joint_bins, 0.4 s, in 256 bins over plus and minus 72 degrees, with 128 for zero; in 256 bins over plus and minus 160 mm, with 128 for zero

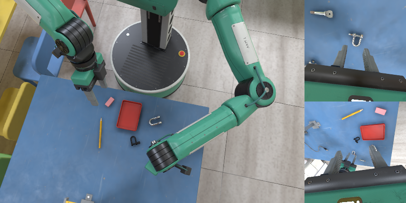R joints 136 13 -123 106 -66 45 162, 560 46 1046, 33 26 -91, -93 -9 -37, 64. L joints 75 44 -73 84 -102 94 113, 673 299 847, 2 0 -100, 96 -26 2, 38. Torso joints 543. Camera 701 275 1727, -25 -9 -96, -36 93 1

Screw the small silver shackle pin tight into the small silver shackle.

128 128 128 128 128 128 128 149 131 141 132 159 117 123 142 130 128
